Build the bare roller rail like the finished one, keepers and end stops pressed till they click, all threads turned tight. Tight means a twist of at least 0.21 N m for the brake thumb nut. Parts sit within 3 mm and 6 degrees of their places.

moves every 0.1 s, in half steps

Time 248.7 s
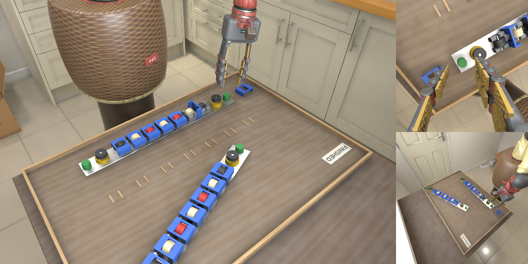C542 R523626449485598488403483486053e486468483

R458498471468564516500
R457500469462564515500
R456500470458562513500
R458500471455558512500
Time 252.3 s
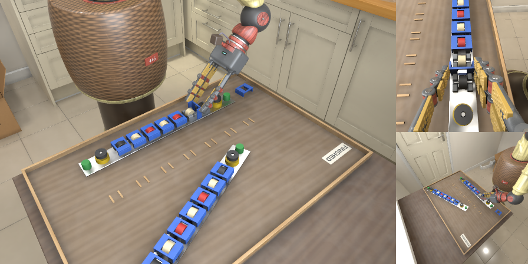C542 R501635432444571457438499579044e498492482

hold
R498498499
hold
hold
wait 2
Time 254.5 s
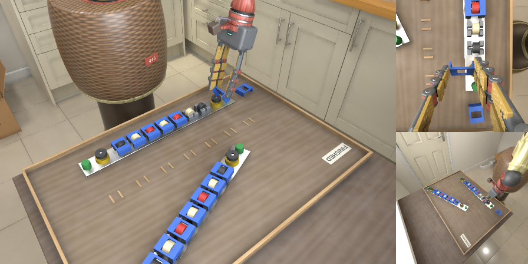C542 R519623434483598487438499579044e481471479

R553504505535502455500
R554508503532500456500
R551514504531500457500
R551518504531500457500
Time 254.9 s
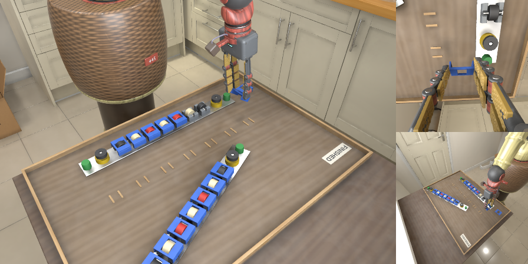C542 R531626435513598511439500579044e477471470

R547522504530500461500
R542524505526500464500
R536524504521500470500
R528524507518500475500
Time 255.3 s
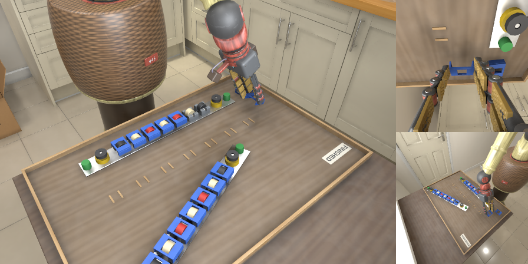C542 R540631436535589528438500579044e475482462

R520516505513500482500
R511510505508500488500
R505502504
hold
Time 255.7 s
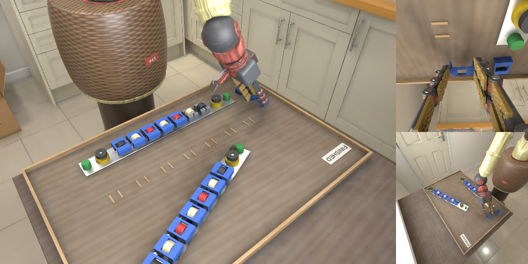C542 R542634436542585532438500579044e475488459

R499498502501502498500
hold
R497498501500500500500
hold
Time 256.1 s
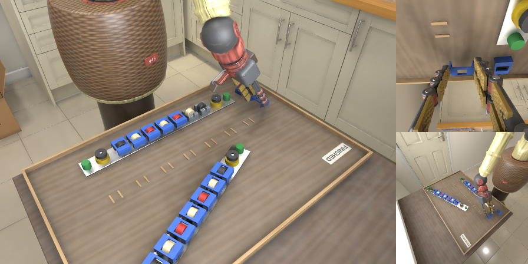C542 R542634436542585532439500579044e475488459

R497498501
R497502501
R497508501
R499510502
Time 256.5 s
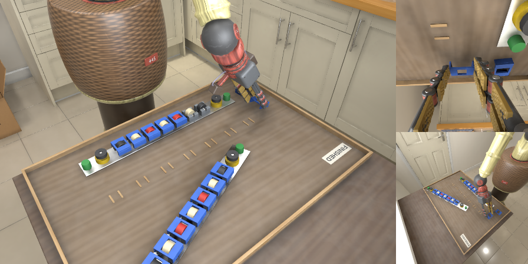C542 R542636436542585532439500579044e475489458

R499510502
R497506501
R497502501500500500515
R497498501
hold
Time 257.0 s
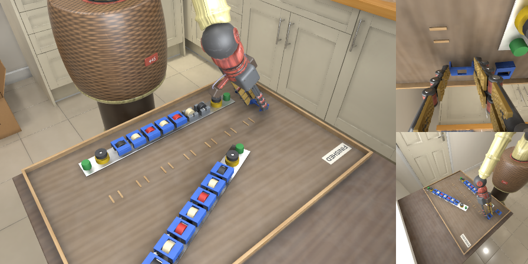C542 R542637436542585532439500579044e476491458

hold
hold
hold
hold
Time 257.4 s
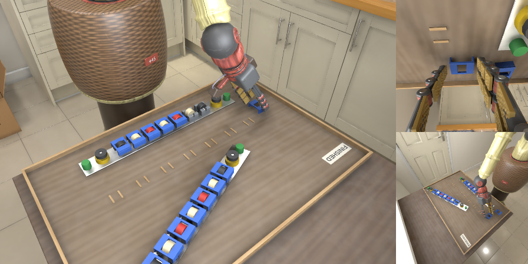C542 R542637436542585532439500579059e476491458

hold
hold
R499496502498500504500
R501492503493500510500
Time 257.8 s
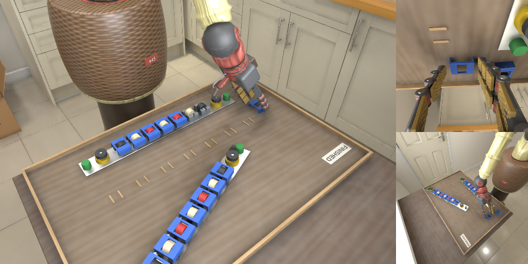C542 R542637436540586531439500579059e476490458

R502490505485500517500
R504488506479500525500
R506486505476498533500
R506486505474498536500
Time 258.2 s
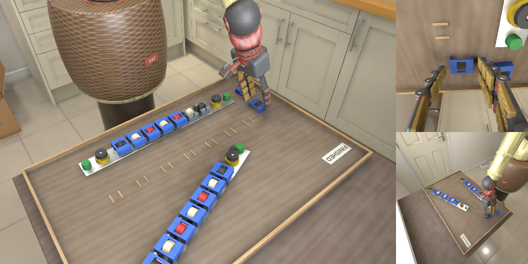C542 R543635437522596517438500579059e482483464

R506488505473500534500
R506488505475500530500
R503488504482500525500
R500492500488500516500
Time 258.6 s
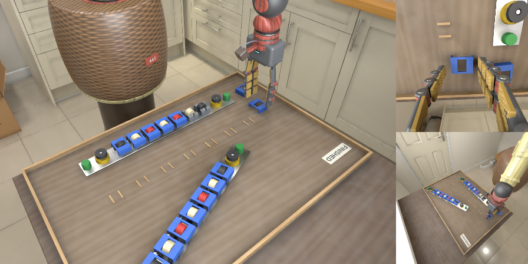C542 R545633438502600502438500579059e491479471

hold
hold
hold
R497496501
